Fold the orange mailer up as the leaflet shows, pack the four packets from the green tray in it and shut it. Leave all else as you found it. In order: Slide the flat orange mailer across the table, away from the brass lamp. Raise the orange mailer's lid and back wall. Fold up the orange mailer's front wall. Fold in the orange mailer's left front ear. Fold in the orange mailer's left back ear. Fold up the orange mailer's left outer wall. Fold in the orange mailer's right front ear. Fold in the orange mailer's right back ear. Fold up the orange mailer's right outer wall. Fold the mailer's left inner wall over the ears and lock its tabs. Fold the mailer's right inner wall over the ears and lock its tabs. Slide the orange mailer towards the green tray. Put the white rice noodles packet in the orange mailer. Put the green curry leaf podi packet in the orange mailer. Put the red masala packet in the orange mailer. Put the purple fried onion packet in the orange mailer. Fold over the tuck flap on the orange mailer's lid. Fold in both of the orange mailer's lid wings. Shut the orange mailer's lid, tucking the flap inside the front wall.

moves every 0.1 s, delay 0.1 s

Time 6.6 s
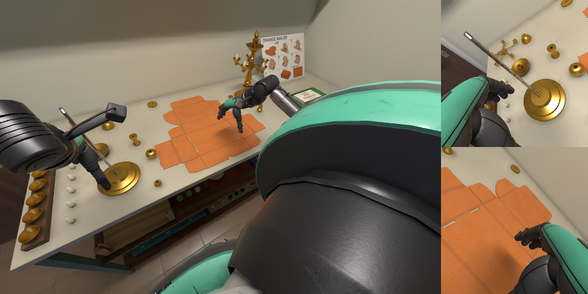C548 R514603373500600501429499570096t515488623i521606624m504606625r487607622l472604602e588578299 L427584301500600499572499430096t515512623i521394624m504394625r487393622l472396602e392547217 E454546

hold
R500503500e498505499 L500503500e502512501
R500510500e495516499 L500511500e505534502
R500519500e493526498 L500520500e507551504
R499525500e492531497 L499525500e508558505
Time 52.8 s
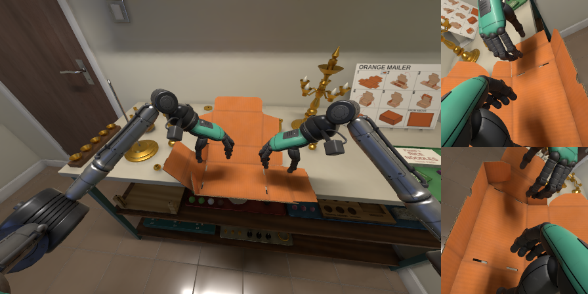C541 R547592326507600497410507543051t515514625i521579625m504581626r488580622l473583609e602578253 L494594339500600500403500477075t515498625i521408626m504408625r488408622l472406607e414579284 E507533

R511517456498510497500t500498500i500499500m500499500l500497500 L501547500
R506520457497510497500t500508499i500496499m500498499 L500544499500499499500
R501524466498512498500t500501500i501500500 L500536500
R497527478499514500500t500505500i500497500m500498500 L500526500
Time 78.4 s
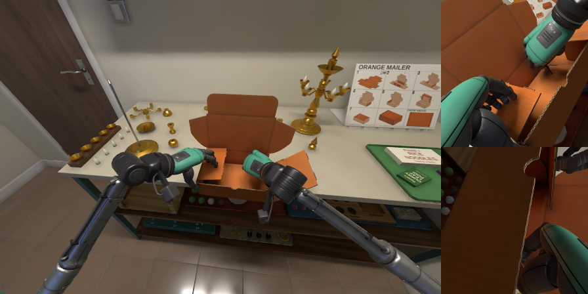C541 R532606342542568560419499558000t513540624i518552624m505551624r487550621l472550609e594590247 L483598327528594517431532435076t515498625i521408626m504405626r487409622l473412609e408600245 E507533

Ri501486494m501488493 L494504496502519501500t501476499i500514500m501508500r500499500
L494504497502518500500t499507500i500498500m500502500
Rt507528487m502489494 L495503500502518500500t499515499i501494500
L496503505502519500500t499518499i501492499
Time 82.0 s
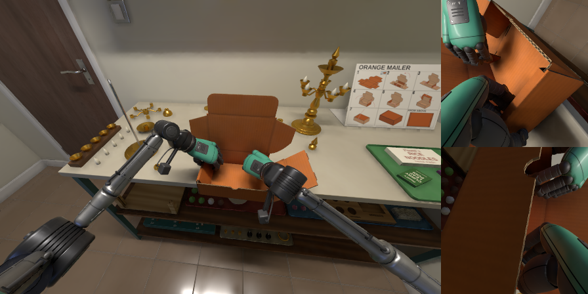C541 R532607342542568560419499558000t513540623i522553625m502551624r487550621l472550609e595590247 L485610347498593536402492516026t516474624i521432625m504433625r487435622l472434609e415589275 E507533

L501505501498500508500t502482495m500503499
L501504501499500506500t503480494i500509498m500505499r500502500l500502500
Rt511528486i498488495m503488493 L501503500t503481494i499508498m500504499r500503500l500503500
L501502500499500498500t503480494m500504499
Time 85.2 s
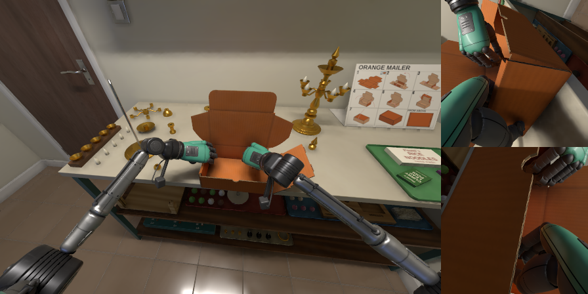C541 R532606351539568562416499554000t516541623i523555625m503550624r488548620l472550609e593588252 L483611354520578559402514514004t516462622i521444624m504442625r488440622l471438610e411595262 E507533

L500504500511498498500
L500504500510498499500
L500503500506498499500
Lm500510494l503505498
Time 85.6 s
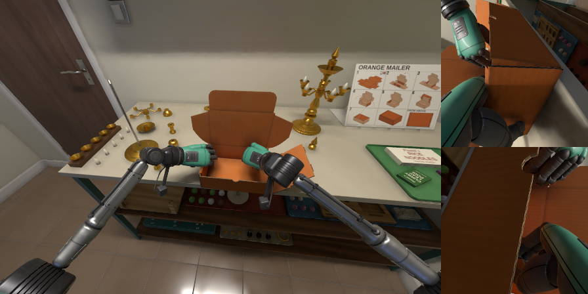C541 R532606352539568562416499554000t516541623i521555626m505551624r488548620l472550609e593588252 L483611354519571568402513513004t517462622i521444624m504442625r488440622l471438610e410597258 E507533

Rt507526487i499484493m500489494r501498499
hold
R503507501498500500500t506520492i499488495m499492496 Lt504478491l502504499
R507505499497496500500t502507498i500496499m499497499r500499500
R511502496496491501500t500499500i500501500m499500500r499501500l500501500
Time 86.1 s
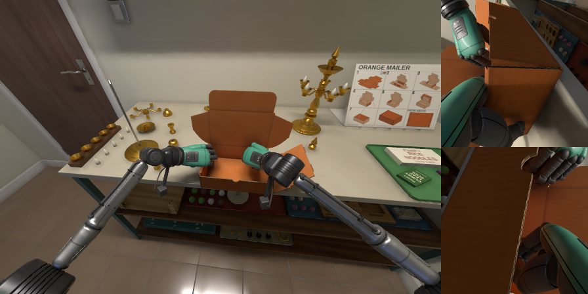C541 R532606351537569562415499552000t516541623i521555626m504551625r488549620l472550609e595587252 L483611354519571568402513513004t516462623i521443624m504442624r488440622l473438609e410597258 E507533

R515499495496489501500i500502500m500501500r499502500l500502500
R515497496496489501500t500499500i500502500m501502500r500502500l500503500
R514495496496490501500t501499499i500503500m501502499r500502499l500503500
R514494495496490502500t501496499i500506500m501508500r500506500l499507500
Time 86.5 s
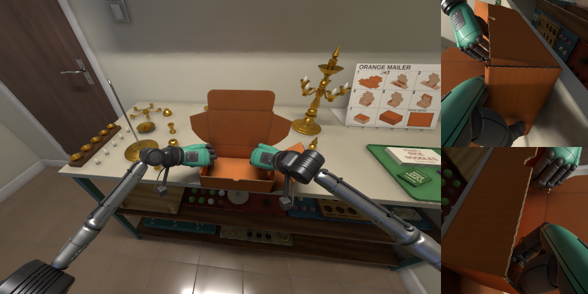C541 R537605348526572564407501537003t516537624i521557626m506554625r487553621l472553609e603580249 L483611354518571568402513513004t517462623i521444624m504442624r488441622l473439609e410597257 E507533

R514493495497489502500t500488500i500510500m500512500r500514501l500517500 Li500507498m501511494r500505498l501502499
R514494494497490501500t499479500i500514500m499512500r500518500l500517500
R509495489496494501500t499474500i500516500m499513500r501516500l501519500
R503496484496498502500t499487501i500511500m499513501r500511500l500512500
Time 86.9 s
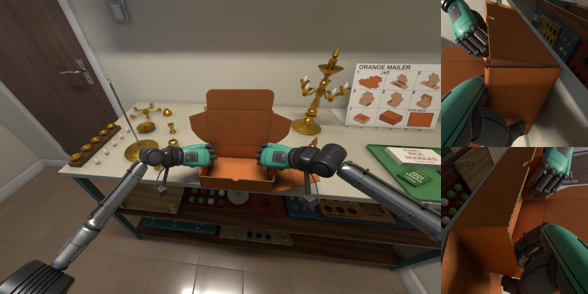C541 R541602344516576563403500525036t515519624i521572626m505568625r487570621l472572609e610573246 L483611354519571568402513513004t517462623i521443625m504442624r487441622l473439609e410597257 E507533

R500497481496499501500t500497501r500508500l501508500
R500498480496500501500
R498500476496500501500r500503500
R497503473496500501500l500501500 Lt503479491i499507497m501511493r501506498l500501500
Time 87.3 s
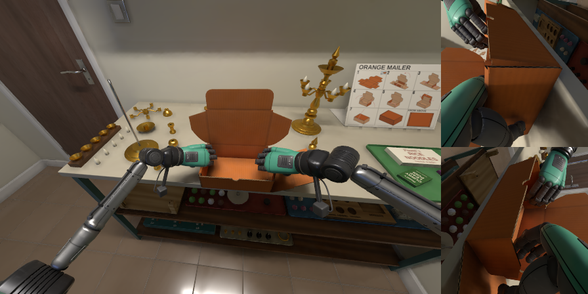C541 R541602335514579559403500524047t515515625i521578626m505577626r487578621l473580609e614570241 L483611354519571568402514513004t517462623i521443625m504442624r487441622l473439609e410597257 E507533

R498502482
R499501494
R500500500499500500500
hold
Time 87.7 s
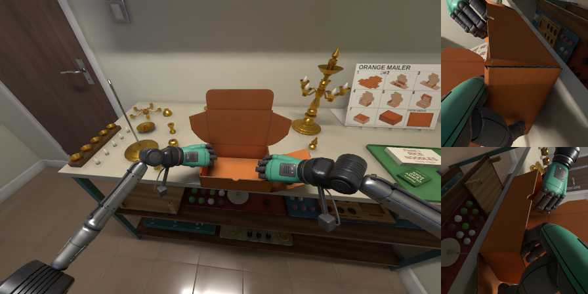C541 R540602330514581557403500524047t515516625i521578626m505577626r488578621l473580610e615569238 L483611354519571568402514513004t517462623i521443624m505442624r488441622l473438609e410597257 E507533

hold
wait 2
Rt500506500i500494500m499494500r500495500l500496500 Lm500512493l500502499
hold
Ri500494500m500494500r500495500
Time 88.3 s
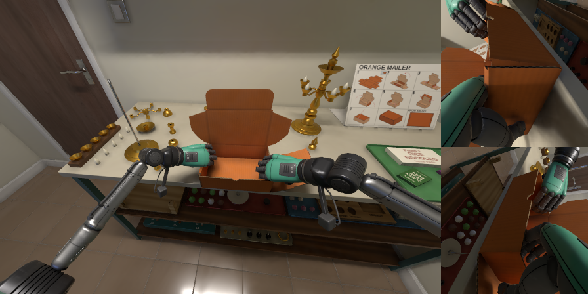C541 R540602330514581557403500524037t515520625i521572626m504572626r488574621l473577609e615569239 L483611354519571568402514513004t517462623i521443624m506442624r488441622l473439609e410597257 E507533

Rt500505500i500494500m500494500r500495500l500496500
Rt500505500i500494500m500494500r500495500
Rt500505500i500494500m500494500r500495500l500496500
Rt500505500i500494500m500494500r500495500l500496500
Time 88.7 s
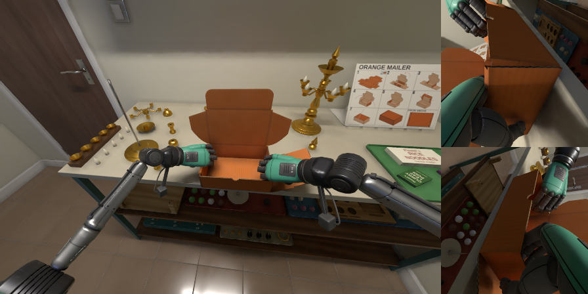C541 R540602330514581557403500524026t515525625i521566626m504566626r488569621l473573610e615569239 L483611354519571568402514513004t517462623i521443624m506442624r488441622l473439609e410597257 E507533

Rt500505500i500494500m500494500r500495500l500496500
Rt500505500i500494500m500494500r500496500l500495500 Lt503480492i500506498m499512492r501507497l501501500
Rt500505500i500493500m500494500r500495500l500495500
Rt499505500i500493500m500494500r500495500l500495500
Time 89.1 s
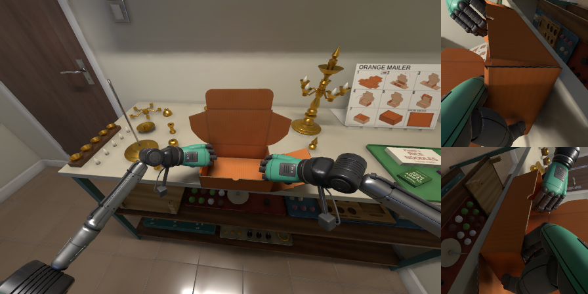C541 R540602330514581557403500524013t516531625i521559626m504559626r488563621l472568610e615569239 L483611354519571568402514513004t517462623i521443624m504442623r488441622l473439609e410597257 E507533

Rt499505499i500493499m500494499r500495500l500494500
Rt500506499i500494499m500494499r500495500l500494500
Rt500505500r500495500l500494500
Rr500495500l500494500
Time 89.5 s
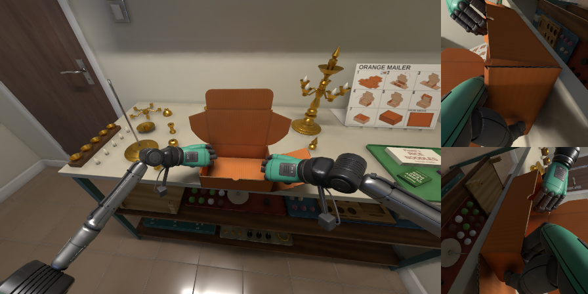C541 R540602330514581557403500524001t515536624i521553626m504552625r488557621l472560610e615569239 L483611354519571568402514513004t517462623i521443624m504443623r488441622l473439609e410597257 E507533

Rt501509497i500495498m500499499r500492500l500491500
Rt502520491i499489495m501496497r500492500l500491500
Rt504528486i499484492m501493496
Ri498484492r501495498
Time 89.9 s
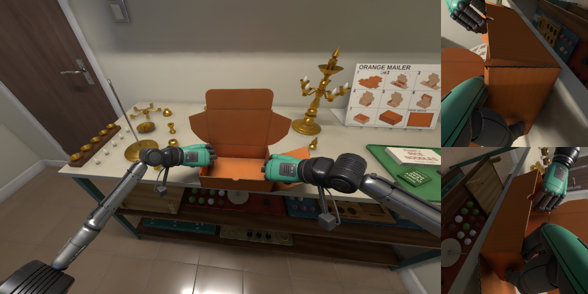C541 R540602330514581557403500524000t515539623i520552625m504551624r487550622l472551610e615569239 L483611354519571568402514513004t517462623i521443624m504443623r488441622l473439609e410597257 E507533

Ri499483492m500492496r501495497l501498499
hold
Rt501527487m500493497r501497498
hold
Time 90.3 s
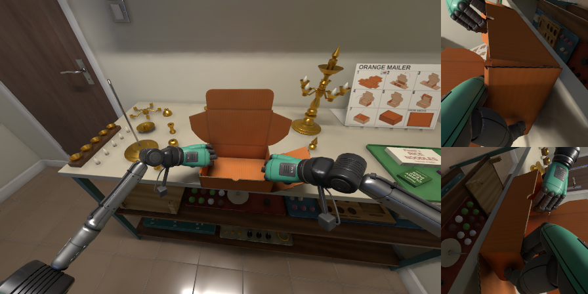C541 R540602330514581557403500524000t516539623i521551625m503551625r488550621l473549609e615569239 L483611354519571568402514513004t517462623i521443624m504442623r488441622l473439609e410597257 E507533

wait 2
Li499505499l499501500
R498500500500496500500
R496500501500489500500
R495500501500484500500
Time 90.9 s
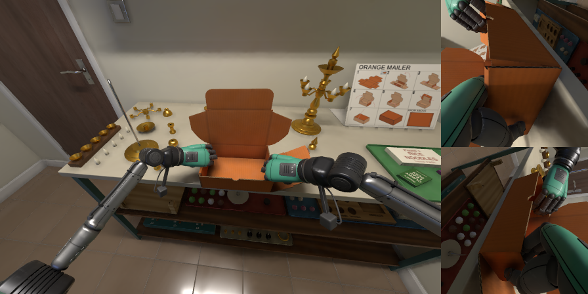C541 R539602330510581558401500516000t516539623i521551625m503550625r488550621l473549609e615568239 L483611354519571568402514513004t517462623i521443625m504442623r488441622l472439609e410597257 E507533

R495500501500483500500 Lt503480492i500505498l500502500
R494500501500484501500
R494500501500485501500
R495500500500489500500 Ll501503499
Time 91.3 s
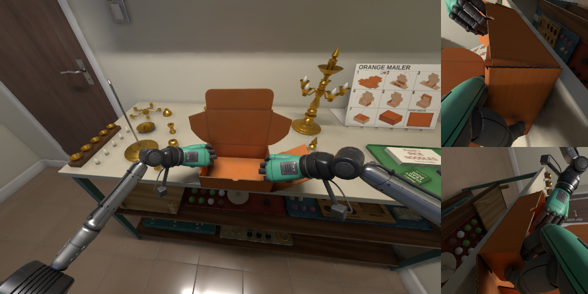C541 R537602330495581558400500492000t516538624i521551625m503550625r488550621l473549609e615568242 L483610354519570569402513513004t516462623i521443625m504443623r488441622l472439609e410597257 E507533

R496500500501493500500
hold
Rt500527487i499485493r500497498
hold
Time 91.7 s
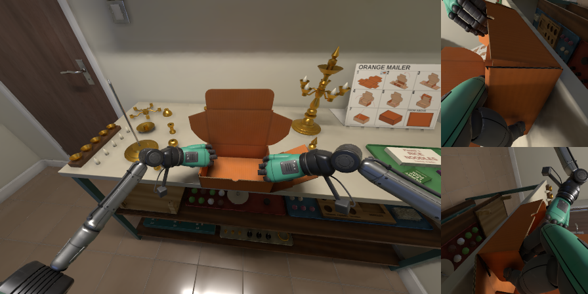C541 R536602330492582557401500486000t517538624i520550625m503550624r488550621l473549609e614568243 L483610354519570569402513513004t516462623i521444625m504443623r488441622l473440609e410597257 E507533

hold
R499502502
R499504503
R500505503
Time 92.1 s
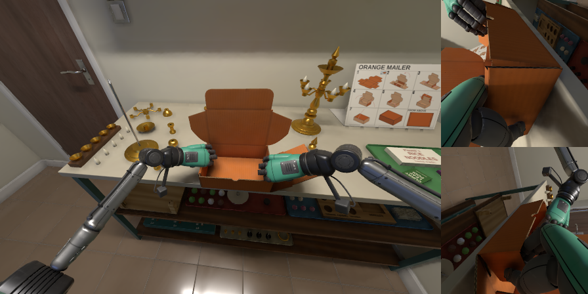C541 R536603330492581557401500486000t516539624i518550625m503550625r487550621l473549609e614568243 L483610354519570569402513513004t516462623i521444625m504443623r488441622l472440609e410597257 E507533

R500504503
R500504503
R499504503t500527487i501484492r501497499 Li500504499l500502500
R499504502
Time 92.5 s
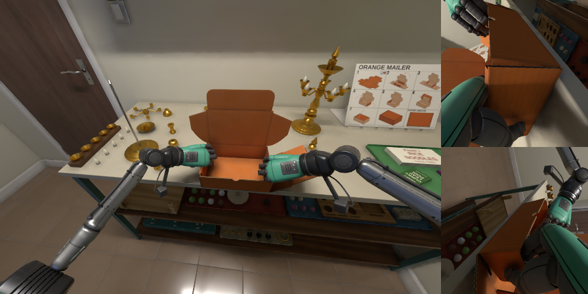C541 R537604331491581557401499486000t516539623i519551625m503550625r488550621l473549609e614569243 L483610354518570569402513512004t516463623i521444624m504443623r488441622l472439609e410597257 E507533

hold
Rt498527487i499485493 Ll501503499
hold
hold
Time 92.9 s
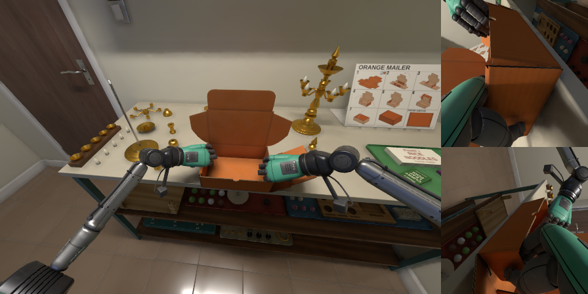C541 R537604331491582557401499486000t516539623i519551625m503550625r488550621l473549609e613569243 L483610354518570569402513512004t516463623i521444625m504443623r488441622l473439609e410597257 E507533

R499504502i500484492
R499505503 Ll500502500
R499506502
Ri498485493
